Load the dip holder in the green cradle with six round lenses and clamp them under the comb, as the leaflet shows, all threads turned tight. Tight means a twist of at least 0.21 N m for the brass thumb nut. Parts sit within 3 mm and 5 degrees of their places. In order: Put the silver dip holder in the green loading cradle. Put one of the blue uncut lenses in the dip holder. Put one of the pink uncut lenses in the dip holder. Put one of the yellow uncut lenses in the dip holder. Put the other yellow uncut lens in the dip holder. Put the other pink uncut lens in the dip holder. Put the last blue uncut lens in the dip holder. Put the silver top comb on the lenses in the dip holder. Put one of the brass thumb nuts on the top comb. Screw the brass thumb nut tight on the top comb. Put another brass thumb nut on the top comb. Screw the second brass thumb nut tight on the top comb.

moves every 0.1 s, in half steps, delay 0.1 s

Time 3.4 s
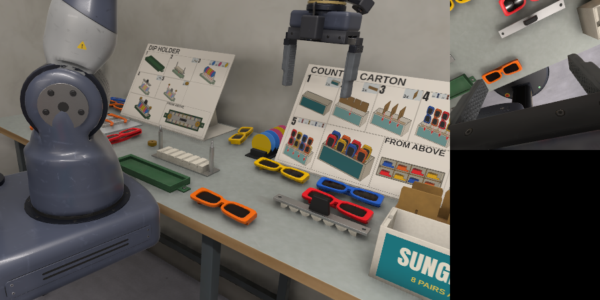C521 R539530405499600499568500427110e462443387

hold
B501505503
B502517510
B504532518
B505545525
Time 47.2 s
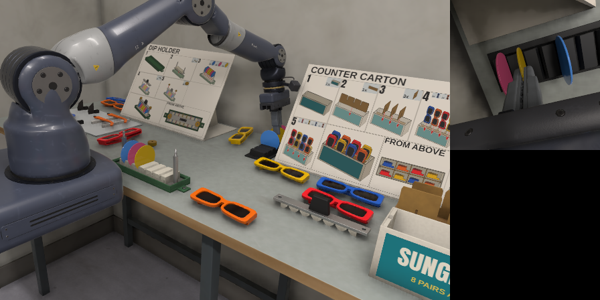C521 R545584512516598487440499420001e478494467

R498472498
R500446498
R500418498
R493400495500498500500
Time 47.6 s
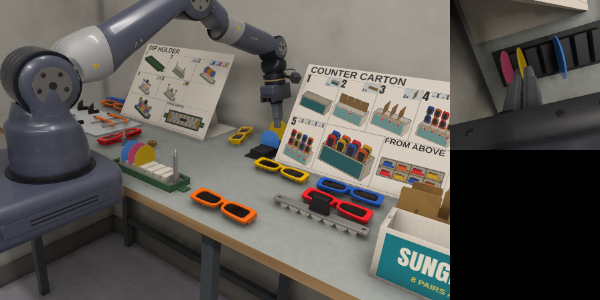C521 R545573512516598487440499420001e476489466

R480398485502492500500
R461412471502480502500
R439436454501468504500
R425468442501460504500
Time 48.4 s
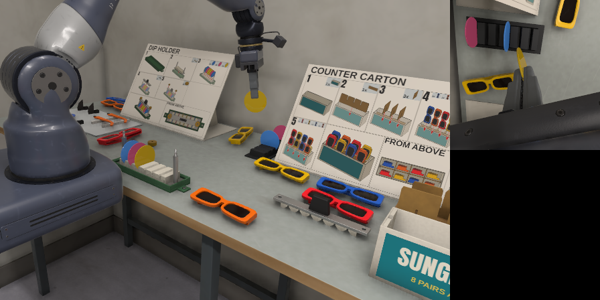C521 R518554493515599497484500401001e454456445

R414500434499456508500
R416500435499456508500
R414500434499456508500
R414498434497456506500
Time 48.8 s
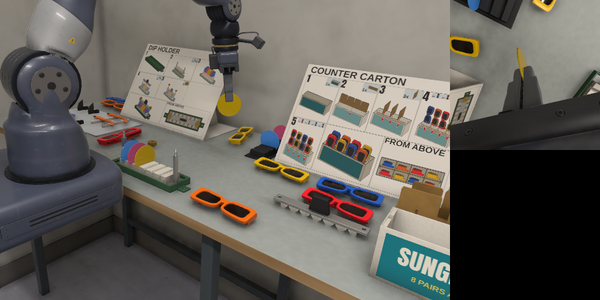C521 R499554479510599502518500402001e441447433

R412498434497456506500
R416500435497456506500
R414500432497456508500
R414500432495456507500
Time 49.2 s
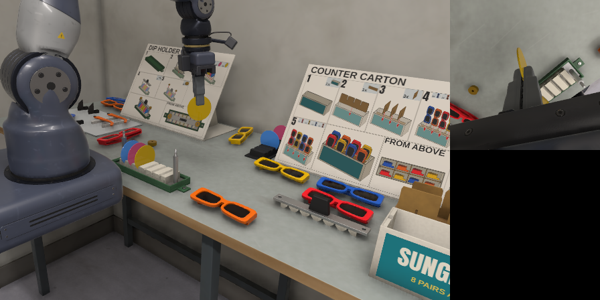C521 R480554464505600503549500413001e427442421

R416500435495456505500
R419514437495456505500
R427536442495460505500
R445562457496470503500
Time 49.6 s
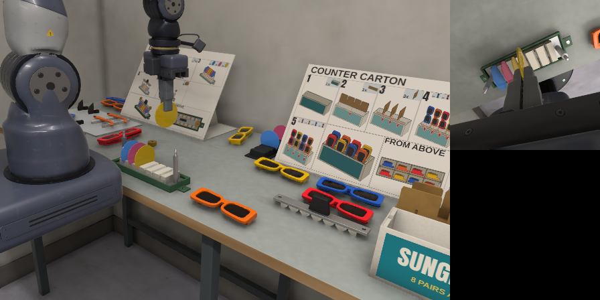C521 R462558451501600500575500434001e416441411

R471584476498484502500
R489582491
R498562498
R500536498500500500500
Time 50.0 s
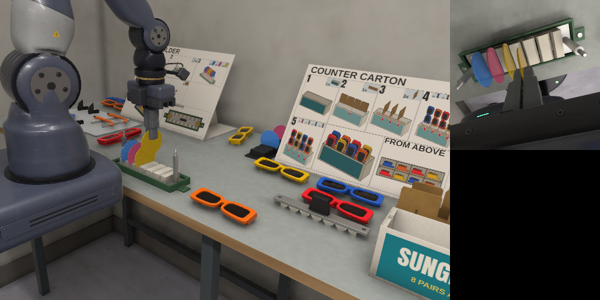C521 R458574448500600499579500439001e427442421

R500514500
hold
hold
hold
hold
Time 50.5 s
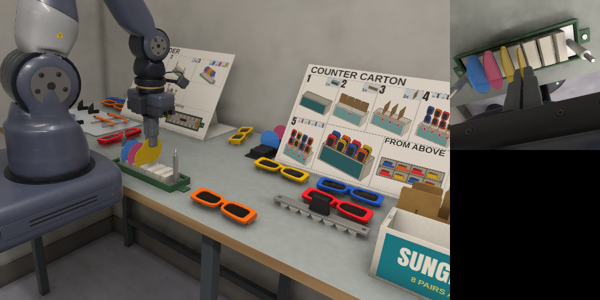C521 R458576448500600500579500439001e428442422

hold
R502500500
hold
R502500500
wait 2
R500510500
R500520500
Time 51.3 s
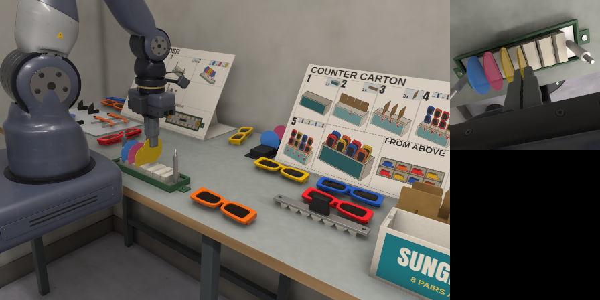C521 R458576448500600500579500439001e430442423

R500524500
R500522500
R500520500
R500518498
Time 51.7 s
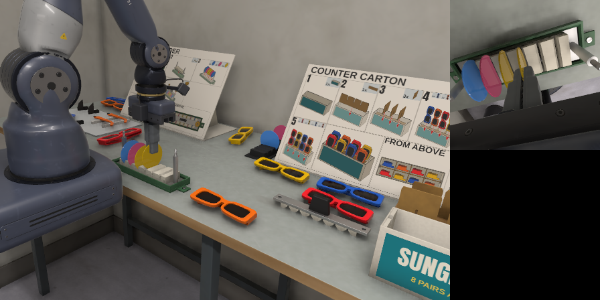C521 R458581448500600500579500439001e435444428

R500510498
hold
R502500500
hold
